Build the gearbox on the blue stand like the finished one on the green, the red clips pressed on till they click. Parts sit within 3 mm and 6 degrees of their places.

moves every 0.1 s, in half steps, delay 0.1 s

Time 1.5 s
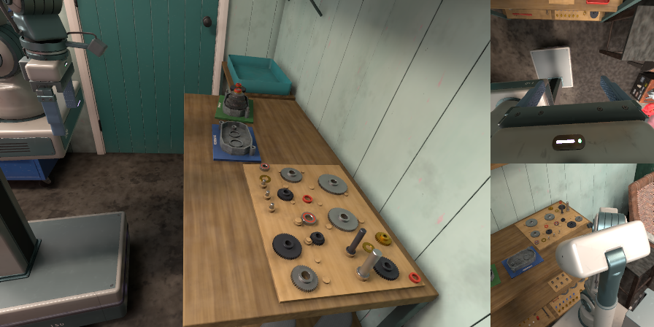C536 R415580373500600500529500404110e356468413

hold
B500500498
B500500494
B500500486
B500500478
B500500472
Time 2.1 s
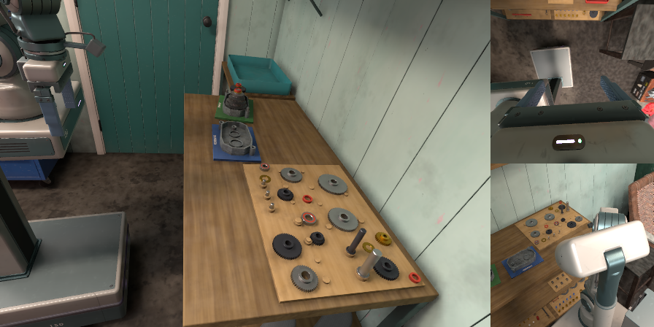C536 R414580371500600500527500404110e356468412

B500500466
B500500460
B500500454
R499500497 B500500450
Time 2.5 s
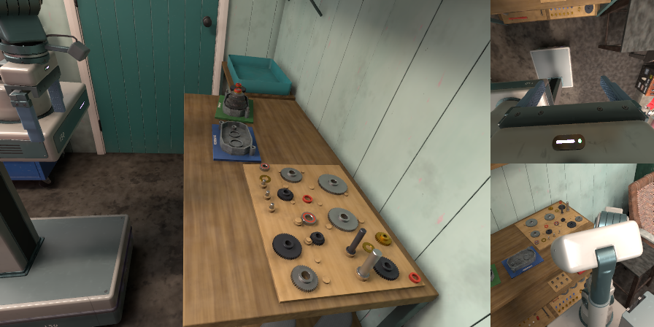C536 R409580364500600500517500401110e356468411

B500500444
B500500439
B500500434
B500500430
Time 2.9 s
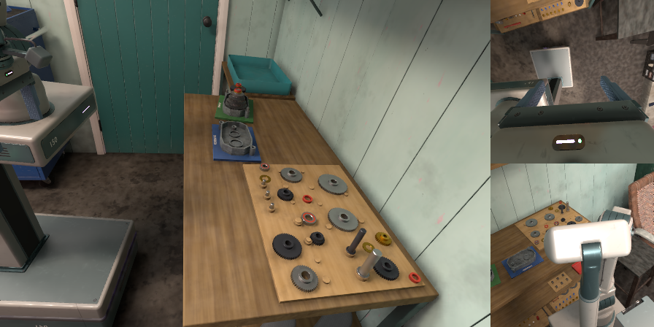C536 R399580353500600500499500400110e355468408

B500500426
B500500423
B500500420
B500500417
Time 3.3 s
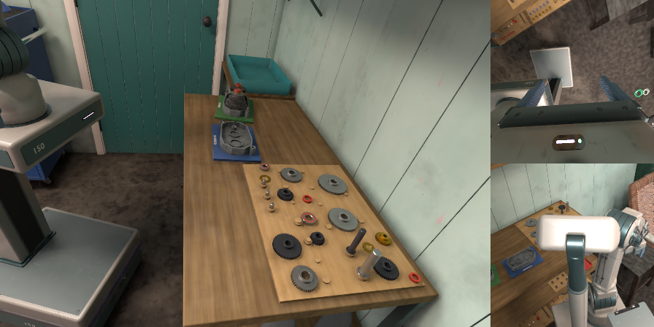C536 R386580343500600500480500402110e353468406

B500500415
B500500414
B500500414
B500500414
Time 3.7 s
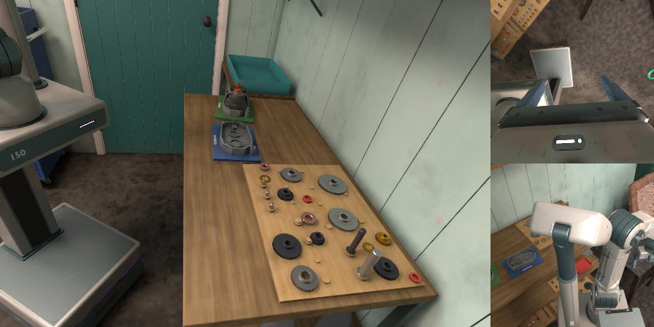C536 R366580334500600500457500410110e351468403

B500500414
B500500414
B500500415
B500500418
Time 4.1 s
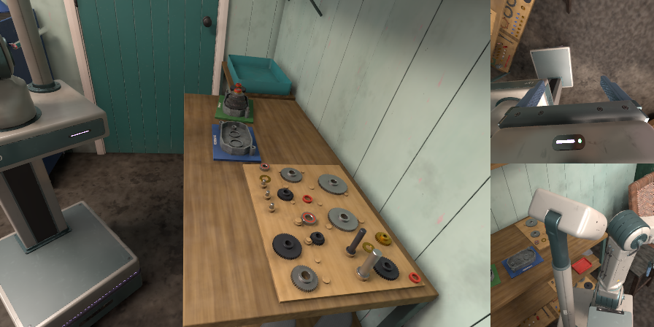C536 R342580331500600500433500426110e347468401

B500500421
B500500424
B500500427
B500500431
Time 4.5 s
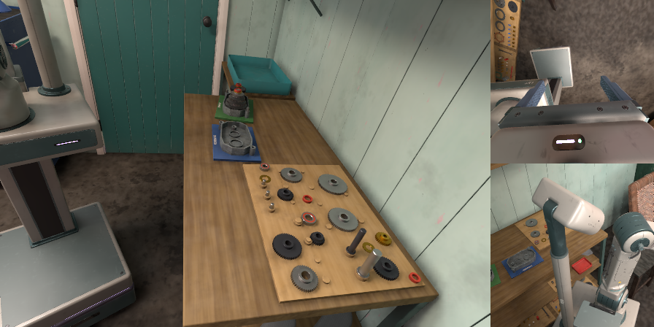C536 R323580333500600500417500444110e343468400

B500500435
B500500440
B500500445
B500500451
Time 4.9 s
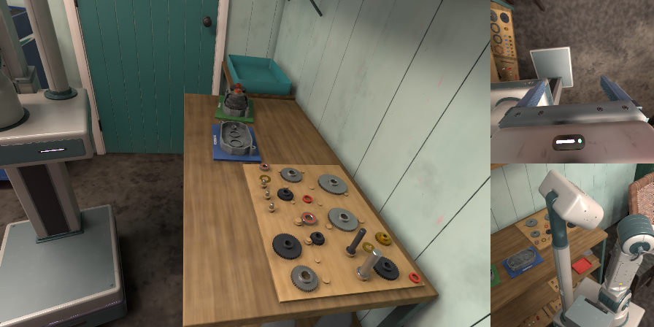C536 R309580337500600500409500459110e341468400

B500500457
B500500463
B500500469
R502500501 B500500476
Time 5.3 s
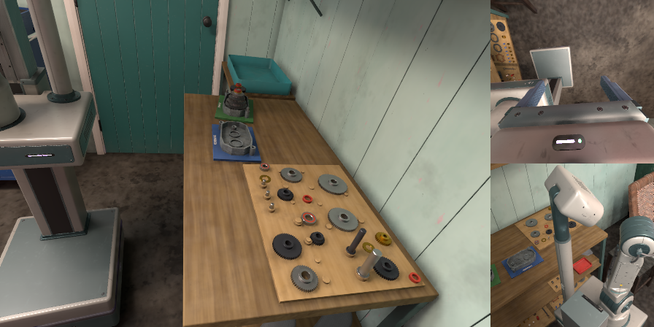C536 R298580343500600500404500472110e339468401

B500500482
R503500499 B500500489
R501500498
B501500502
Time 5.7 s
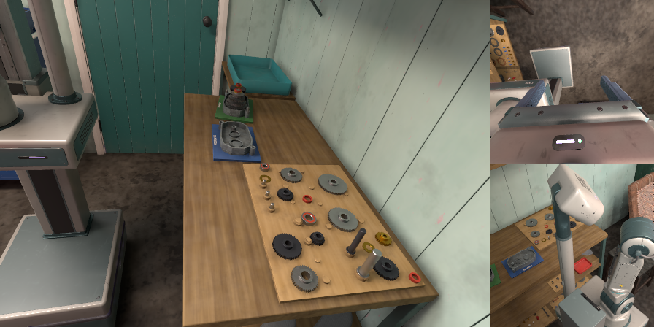C536 R295580345500600500403500477110e338468401

B503500509
B506500517
B509500526
B512500532
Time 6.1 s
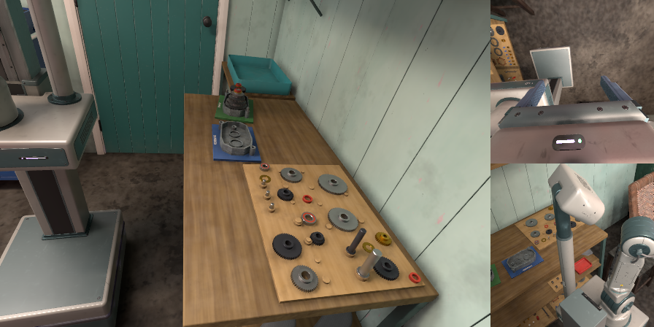C536 R297580342500600500403500474110e339468398

B515501538
B517501543
R503500499 B519501549
B521501554
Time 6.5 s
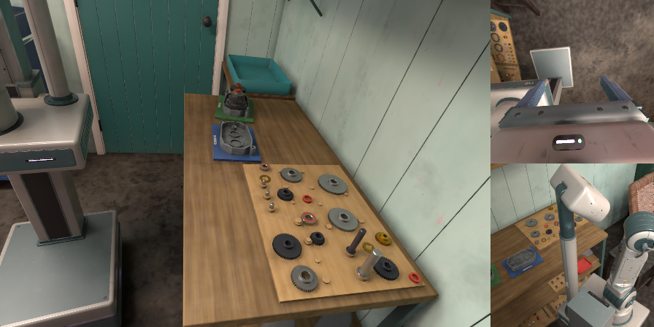C536 R308580331500600500407500463110e344468391

B523501560
B525502564
B526502569
B528502572
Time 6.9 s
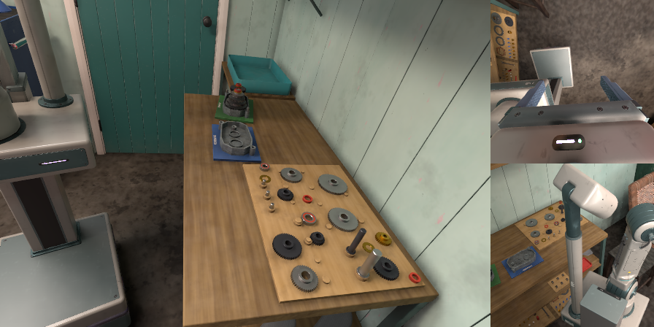C536 R328580316500600500416500446110e351468382

B529502575
B531502579
B532503582
B532503583
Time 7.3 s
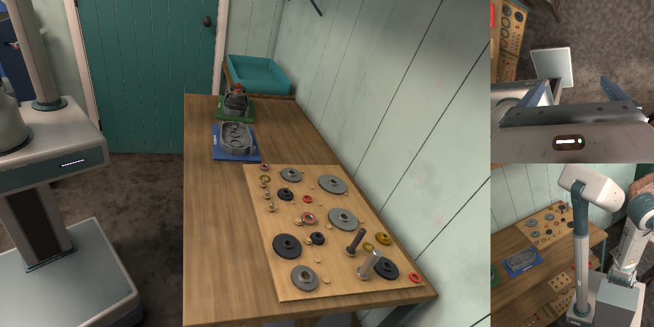C536 R355580304500600500430500428110e363468373

B532503583
B532503583
B533503584
B533503583
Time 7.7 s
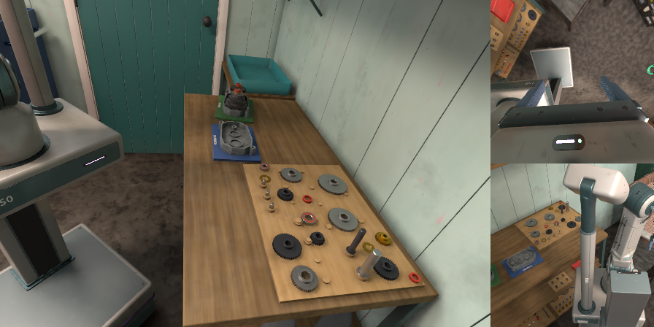C536 R388580298500600500451500413110e378468367

B532503581
B531503580
B530503578
B530503575
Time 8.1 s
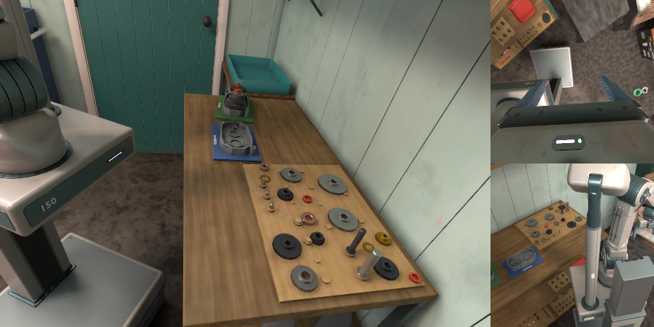C536 R420580300500600500474500403110e394468364

B528503571
B526502567
B525502562
B523502559
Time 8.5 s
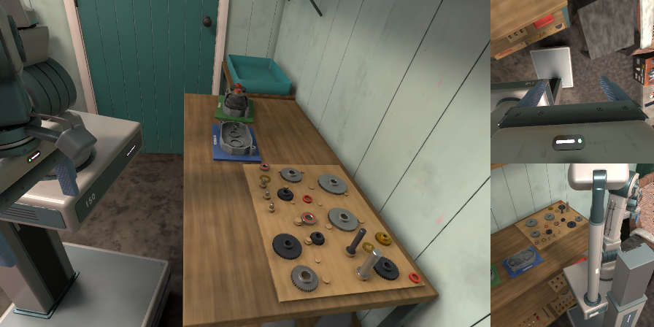C536 R447580308500600500495500400110e407468365

B521502555
B519502549
B516502542
B514501536
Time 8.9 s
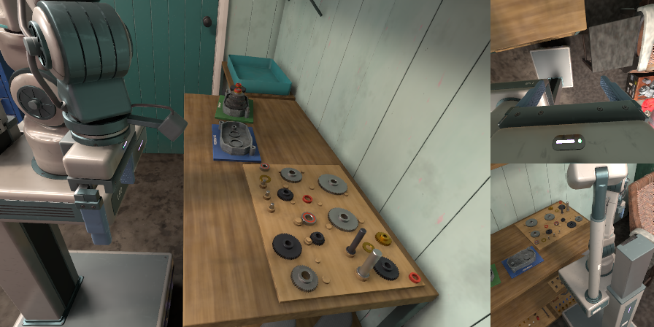C536 R466580318500600500512500401110e417468368

B511501530
B509501524
B506501518
R499500497 B504501512
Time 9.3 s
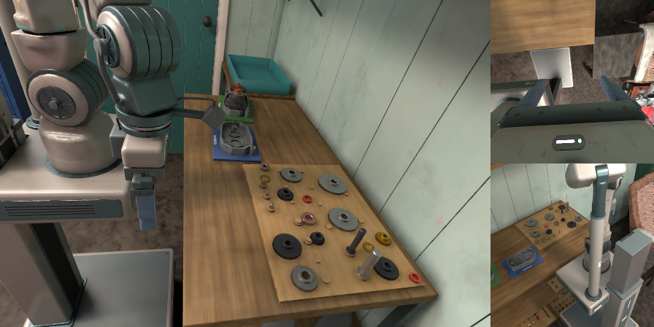C536 R475580324500600500520500402110e421468369

hold
hold
hold
R519498521502496494500 B500500500
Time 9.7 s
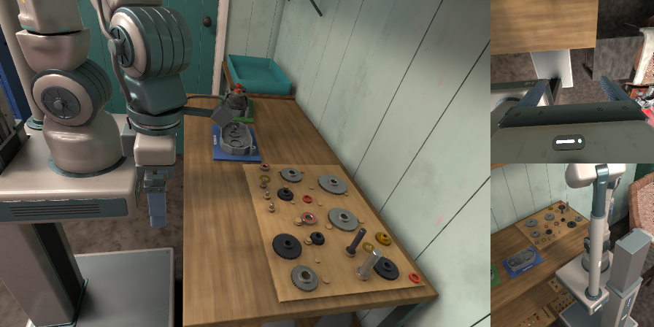C536 R476580325500600500521500402110e422468370

R541496541505492487500
R561494562509488480500
R571492573511486474500
R574490577512482470500
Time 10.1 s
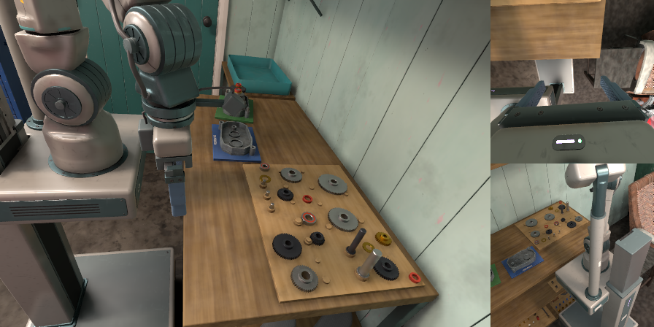C536 R486579335511599504527501404110e419468370

R574490577513482469500
R574490577513482469500
R574488577513482469500
R574488577512482470500
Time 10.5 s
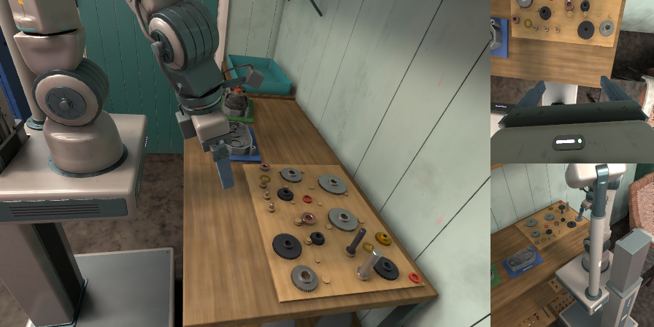C536 R502577351531594516540502409110e420468369

R569490572511484474500
R556492558509488480500
R539494540506492485500
R519496521
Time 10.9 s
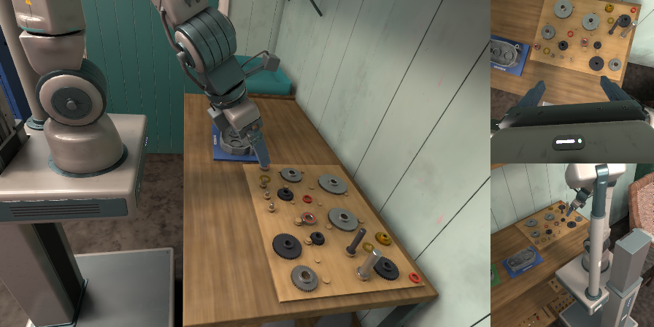C536 R516575365544586526550500413110e426468371

R508498506
R502498501
hold
R501500503
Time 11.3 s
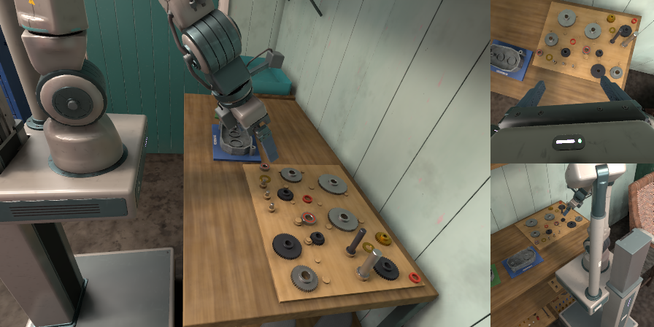C536 R518574366545585527551500414110e426468371

R506508518499500502500
R511520535498500504460
R517538553494502508460
R519554562493504512460
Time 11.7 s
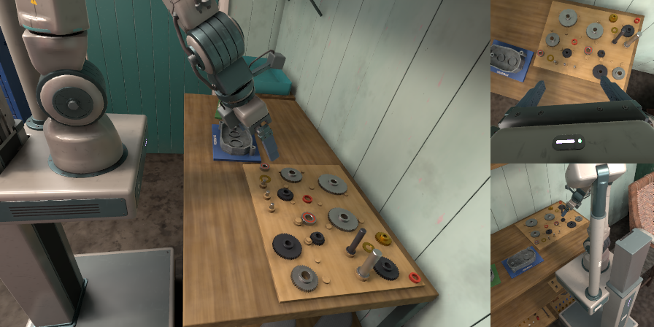C536 R519577372544586526551500414093e432468374

R521564569491504516471
R523566570490504518500
R522566572490504518500
R520566571490506520500e573534585
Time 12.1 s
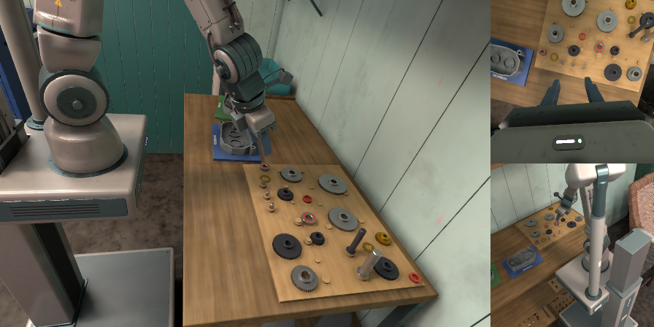C536 R524589385535592520548500412048e444471383

R520564571489506521500e568542596
R520564571489504521500e563550598
R521566569491504520500e557558596
R521566569491506520500e552564593
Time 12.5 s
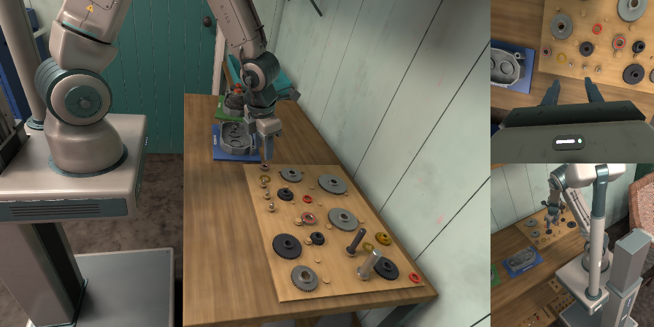C536 R529605402519598510544500410048e462483408

R522564572490506520500
R520562571490504518500
R518560566492502514500
R519556558495502511500
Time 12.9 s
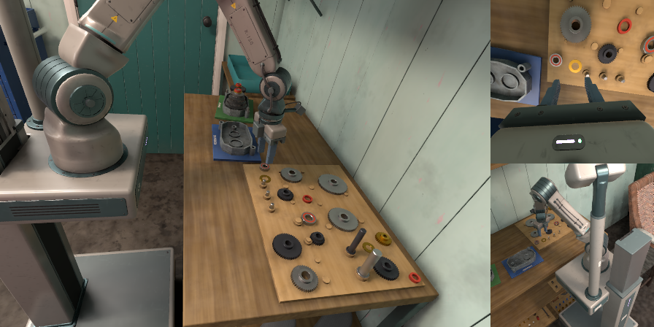C536 R533619417505600502541500409048e471498426

R515546543497502507500
R509534525498502504500
R504518512
hold
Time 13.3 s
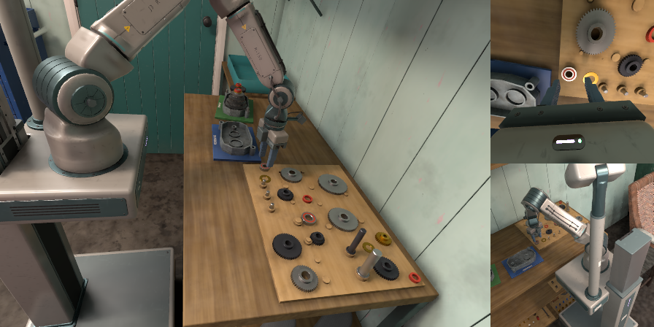C536 R536628426500600500540500408048e475507432

hold
hold
hold
R503504503
R505510509
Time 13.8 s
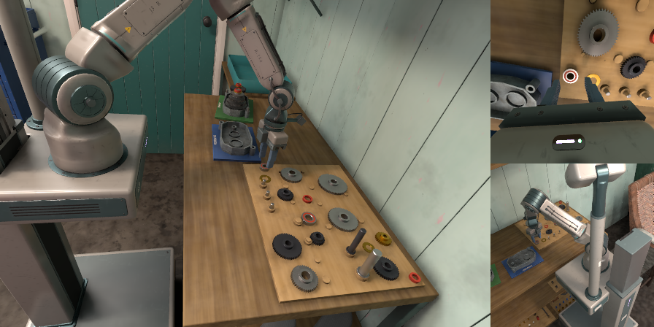C536 R536629426500600500540500408048e475507432

R504522506
R502530501
R501528498e510518508
R500520500
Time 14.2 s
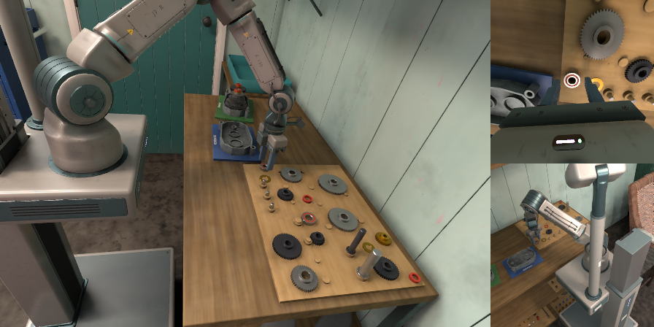C536 R537633427500600500539500408048e477509433

R499510502
hold
hold
hold
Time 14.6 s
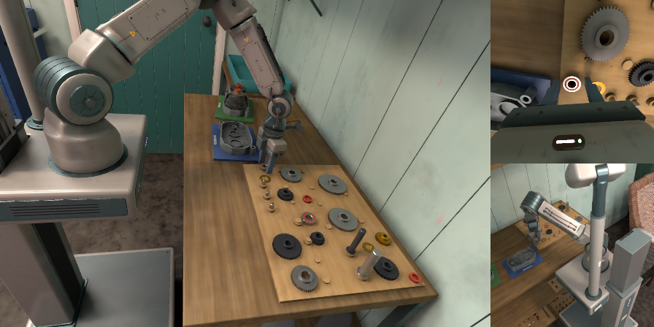C536 R537636427500600500540500408048e478511434

R498500499500500500460
R498500499500500500460
R500500500500500500464
hold
R499488502
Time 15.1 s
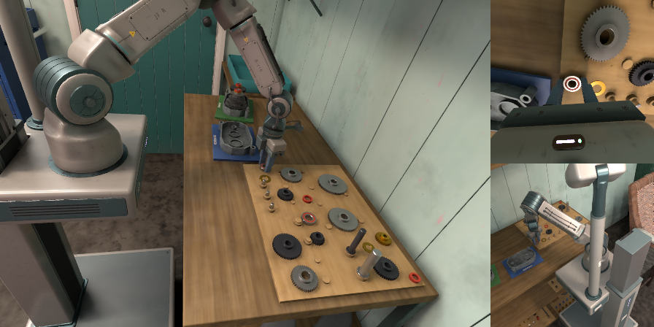C536 R537636427500600500540500408034e478511434

R498466504500498500500
R489448515500494500500
R477440534500488500500
R463448556500482500500
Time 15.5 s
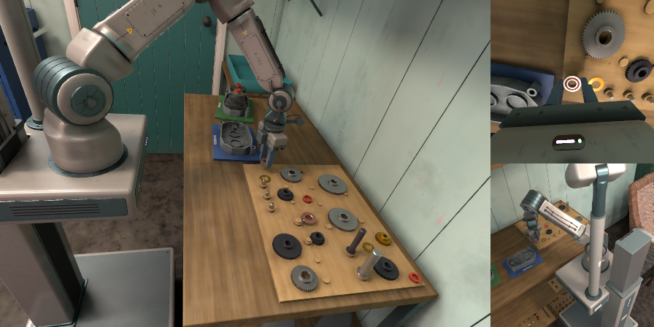C536 R535628429500600500542500409034e471505433

R453466571500478500500
R447484580500474500500e448490526
R445496583500474500500
R447502584500474500500
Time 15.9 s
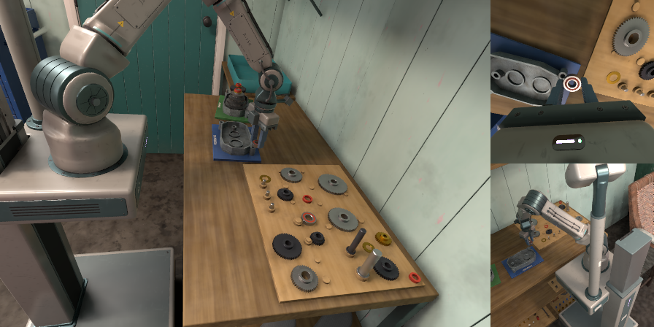C536 R527621443500600500555500417034e463502436

R447504584500474500500
R447506580500476500500
R451506575502482501500
R461508562502486501500e472512525
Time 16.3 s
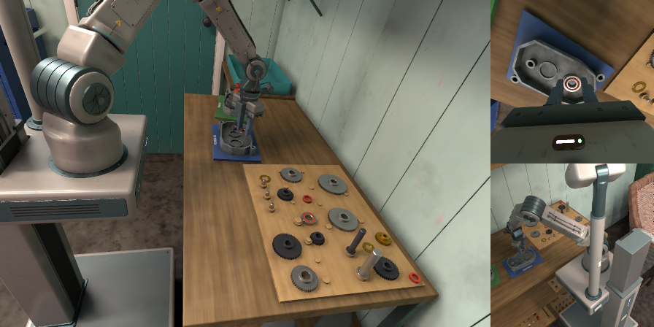C536 R514623463501600500571499430034e453503443

R474514541e479516524
R484514524e492512514
R494506508500500500500
hold
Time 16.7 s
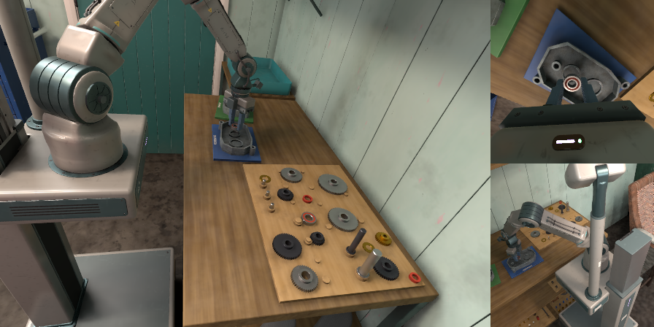C536 R509625471500600500574500433034e450505446

hold
hold
R504512502
R505524504
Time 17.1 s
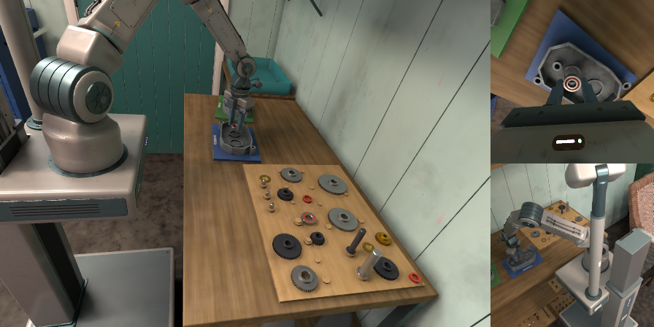C536 R509626471500600500574500433034e450506447

R505526504
R502520501
R500516500
R500514500
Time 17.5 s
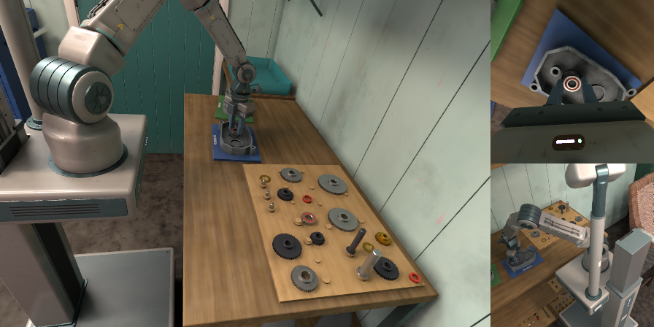C536 R510631472500600500574500433034e452509448

hold
hold
R501502498500498500510
hold
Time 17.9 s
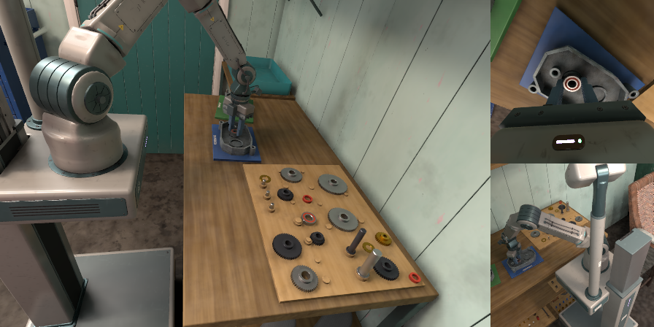C536 R510632472500600500575500434044e453509448

R500500500500500500500
R500488500
R500478500
R500480500
